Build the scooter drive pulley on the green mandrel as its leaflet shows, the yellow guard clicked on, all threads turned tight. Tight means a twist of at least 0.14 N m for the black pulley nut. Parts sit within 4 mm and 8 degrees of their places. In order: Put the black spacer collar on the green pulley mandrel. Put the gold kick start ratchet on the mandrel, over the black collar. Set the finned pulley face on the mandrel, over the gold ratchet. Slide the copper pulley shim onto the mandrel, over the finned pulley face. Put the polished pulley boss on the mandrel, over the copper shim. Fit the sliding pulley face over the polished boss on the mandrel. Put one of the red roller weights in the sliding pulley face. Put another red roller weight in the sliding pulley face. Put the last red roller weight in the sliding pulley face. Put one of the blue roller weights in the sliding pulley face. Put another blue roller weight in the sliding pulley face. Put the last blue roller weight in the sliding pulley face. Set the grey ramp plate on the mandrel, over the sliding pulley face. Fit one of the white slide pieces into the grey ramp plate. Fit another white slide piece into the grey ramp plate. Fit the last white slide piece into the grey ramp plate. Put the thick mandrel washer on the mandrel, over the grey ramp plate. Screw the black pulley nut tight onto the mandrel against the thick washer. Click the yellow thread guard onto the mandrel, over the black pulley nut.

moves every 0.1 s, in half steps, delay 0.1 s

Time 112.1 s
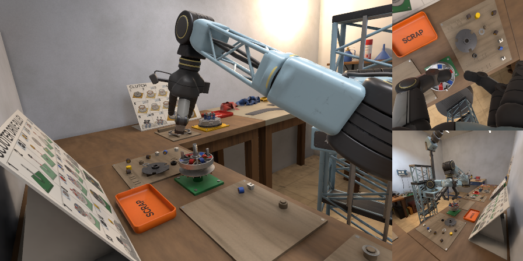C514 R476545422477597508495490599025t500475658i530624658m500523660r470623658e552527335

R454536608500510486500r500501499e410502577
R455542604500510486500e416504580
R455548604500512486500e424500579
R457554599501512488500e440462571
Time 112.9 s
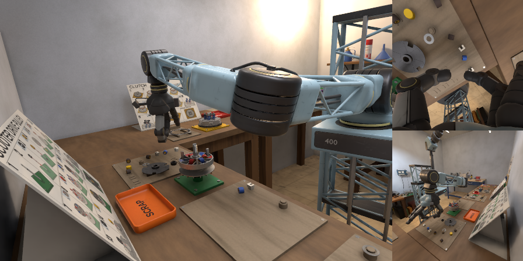C514 R458567463500600510508490599025t500474658i530625657m500523660r470625656e523521366

R494546517500502500500e488530515
R498526504e500520498
hold
hold
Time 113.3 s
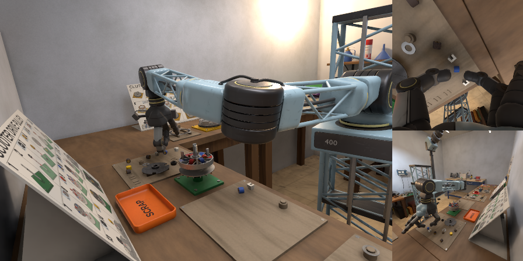C514 R456575467501600509509490599025t500474658i530625657m500523660r470625656e522524367

hold
R502504500t500502500m500498500
R502508500t500505500m500495500
R502512498
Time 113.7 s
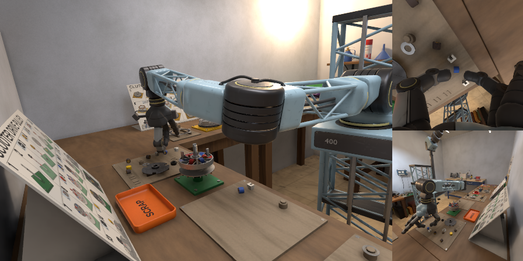C514 R457575467501600510509490599024t500475658i530625657m500522660r470625656e522525367

R500510498t500504500m500495500
R500508500t500503500m500495500
Rt500503500m500495500
Rt500503500m500495500
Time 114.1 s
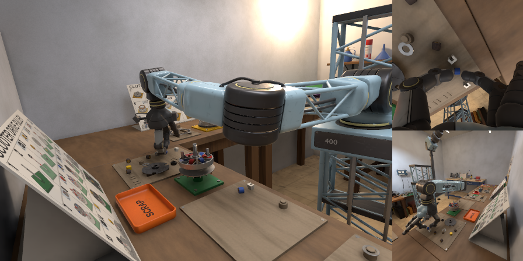C514 R457577467501600510509490599013t500480658i530625657m500516660r470625656e522525367

Rt500504500m500495500
Rt500504500m500495500
Rt500504500m500495500
Rt500500499m500499499
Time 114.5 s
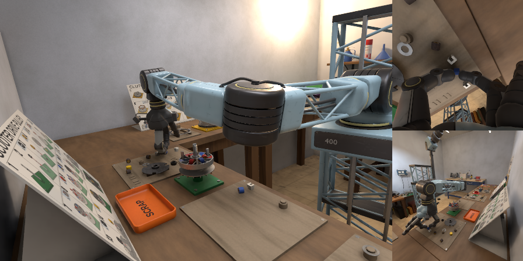C514 R457577467501600510509490599005t500483659i530625657m500512661r470625656e522525367

Rt500502498i500497502m500495497r500498502
Rt500503497i500493506m500493495r500495504
R500496500t500505497i500493506m500492495r500493506
R502474498t500506497i500492506m500491495r500492506e502492498
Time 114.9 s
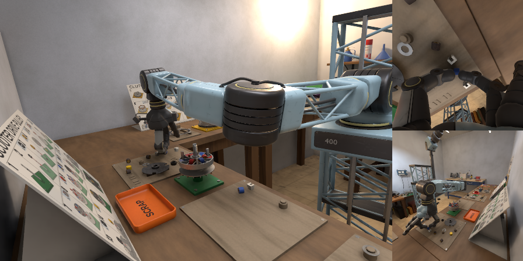C514 R457577467501600510509490599005t500483658i530622659m500511660r470623658e522525367

R504446496i500492506r500492506e502476500
R507414487500498502500i500492506m500492496r500492506e507454495
R511394475500498504500i500492505r500492505e516444484
R519384456501496506500i500492505r500492505e530442466
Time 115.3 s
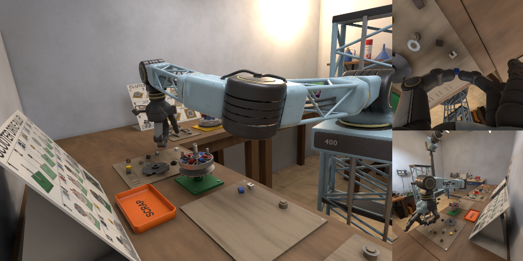C514 R458564465500600510509490599005t500483659i530611668m500511660r470612666e524517365

R525390441501494508500i500492505r500492505e541444455
R532402424501492510500i500492505r500492504e556452439
R538412413501490510500i500493504r500492504e567460430
R543428403501488512500i500496502r500493504e578470423
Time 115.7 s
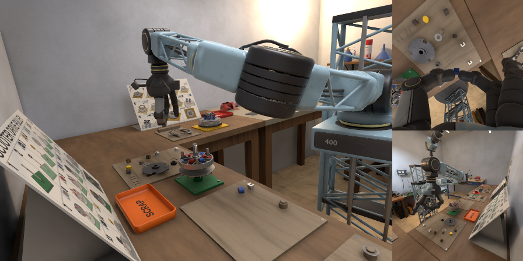C514 R463542452492599511505490599005t500483659i530601674m500511660r470602672e536507353

R546442394500488514500e587482418
R550458388500488514500i500498501r500495503e597492415
R551476383500488516500e605504416
R551502383498486516500e609524417
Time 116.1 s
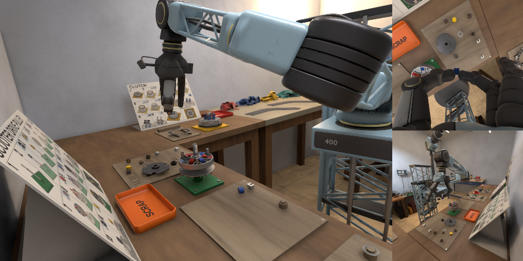C514 R473530429480598510497489599005t500483659i530598675m500511660r470596676e556505335

R548524390498488514500e606540426
R535544420499492510500e584546444
R522556449499494506500e554552464
R514562466498496504500e526574479
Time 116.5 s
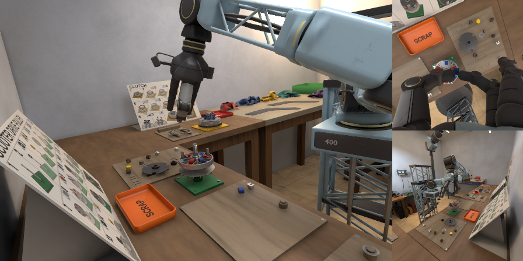C514 R482536409470595508491489599005t500483659i530597676m500511660r470595676e574515322

R509566475498496502500e511590487
R505568487
R502572498
R502562500e493586505
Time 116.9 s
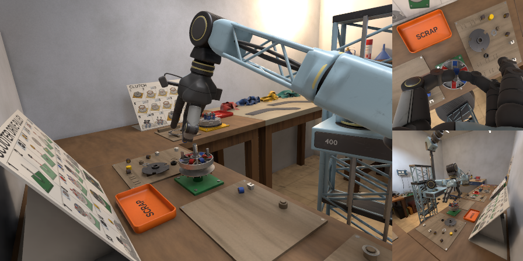C514 R484550405468595506489490599005t500483659i530597676m500511660r470595676e577529320

R500548500e485594510
R498530502e491554507
hold
hold
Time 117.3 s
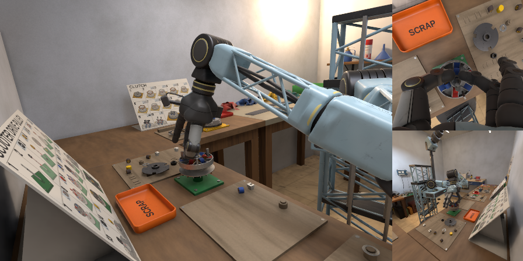C514 R484559405468595506489490599005t500483659i530597676m500511660r470595676e576542321

hold
hold
hold
R500502502
R502504504
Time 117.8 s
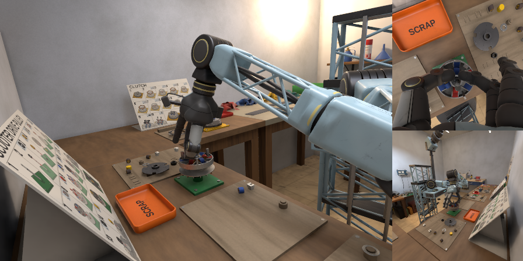C514 R484559405468595506489490599005t500483659i530597676m500511660r470595676e575542321

R502506502
R500506500
R500506500
R500506500
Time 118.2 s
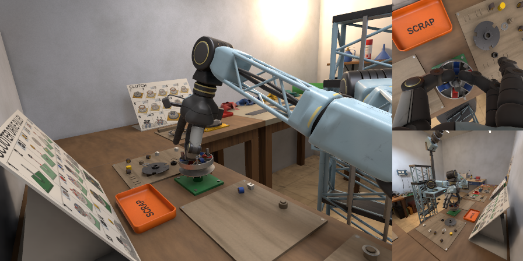C514 R484561405468595506489490599005t500483659i530597676m500511660r470595676e576542321

hold
hold
hold
Rt500503499m500495498
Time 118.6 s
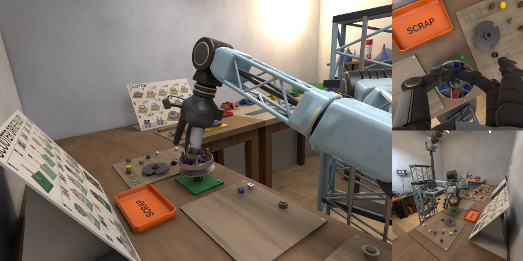C514 R484561405468595506489490599005t500483658i530597676m500512661r470595676e576542321

Rt500500501m500499500
R500500500t500499500m500501500
R500496500
R500480500t500498500m500502499
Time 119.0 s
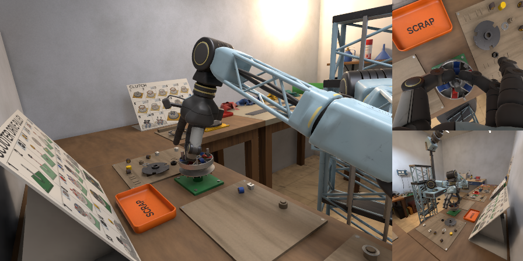C514 R484561405468595506489490599006t500483658i530597676m500512661r470595676e576542321

R500462502500496498500t500497500i500506497m500504500r500507497e496448498
R504448502499488494500t500494500i500516491m500507500r500517491e494412499
R506442501499478488500t500492500i500516490m500509500r500519489
R508442501498468484500i500513491r500516489
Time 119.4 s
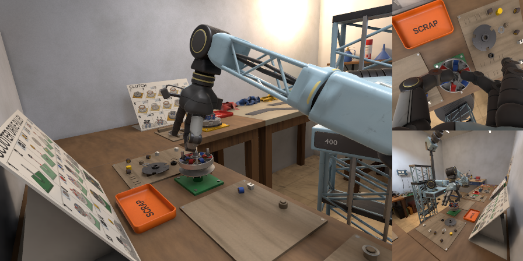C514 R485551405472596503480491598017t500478658i530611668m500519661r470609669e574527321

R510448501500456478500t500497500i500506495r500514490e464422524
R512454501503444472500i500508494r500511492e463426528
R512470501505438469500r500507494e467444526
R512486501507444471500e480456518
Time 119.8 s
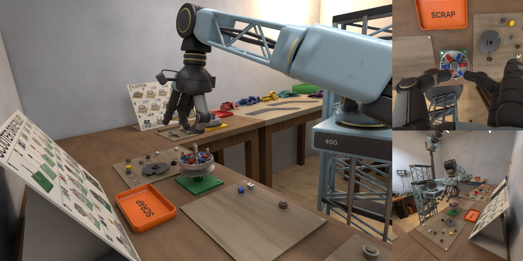C514 R488541405490599497444497583025t500475658i530616664m500523661r470623659e568512326

R510504499506460479500i500505496e501458508
R506510499503476490500i500505495e512456503
R502508500502490496500i500505495e510472501
Ri500505496
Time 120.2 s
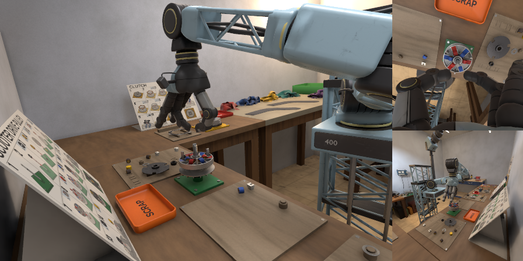C514 R489542405500600499428501569025t500475658i530619662m500523661r470624657e568504327

Ri500503497
hold
Ri500505496
Ri500503497e510474501
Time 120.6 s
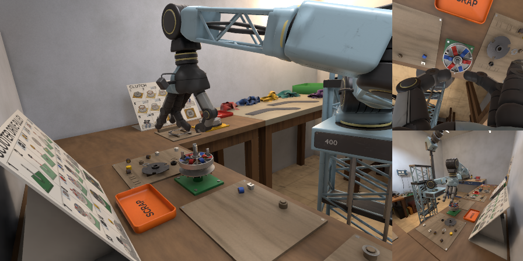C514 R489543405500600499428501569025t500475658i530619662m500523661r470624657e569504327

Re520452502
Ri500505496e523442505
Ri500505496e523446505
Re521448508
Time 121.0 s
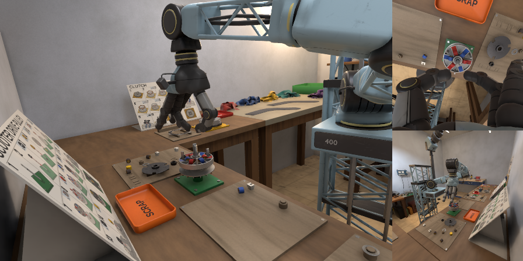C514 R489543405500600499428501569025t500475658i530621661m500523661r470624657e573493328

Ri500504496e521446510
Re521446512
Re522446514
R500500502e520448516
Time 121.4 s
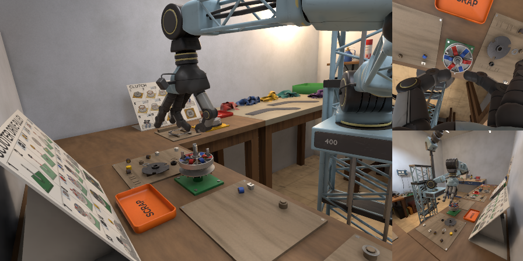C514 R489543405500600499428501569025t500475658i530624657m500523661r470624657e576485330

Re515460512
hold
hold
hold
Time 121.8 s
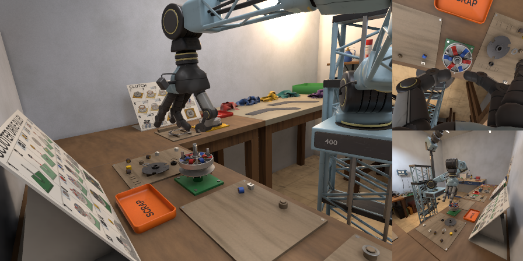C514 R489543405500600499428501569025t500475658i530625657m500523661r470624657e579477332

hold
R497500508500482500500
R492500519500462498500
R487498532500442498500e485460530
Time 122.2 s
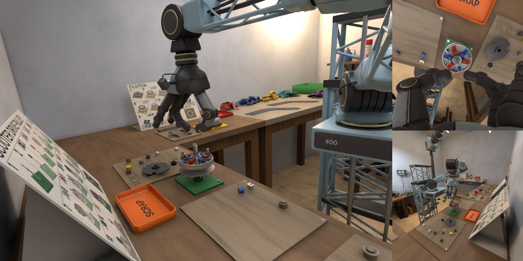C514 R489543407501600499419501559025t500475658i530625657m500523661r470624657e578474334

R484498538500428500500e484454536
R484498540500420502500e484450540
R484498538500422500500e487450542
R487498532500438500500e490462535
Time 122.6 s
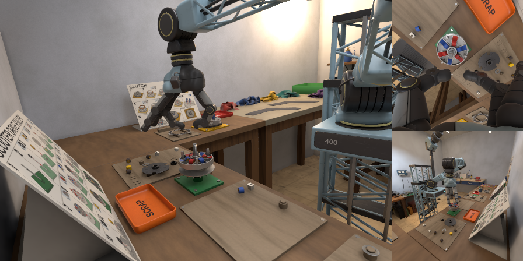C514 R485542415501600499400501508025t500475658i530625657m500523661r470624657e574464343

R490498521500456502500e495474525
R495498511500478502500
hold
hold
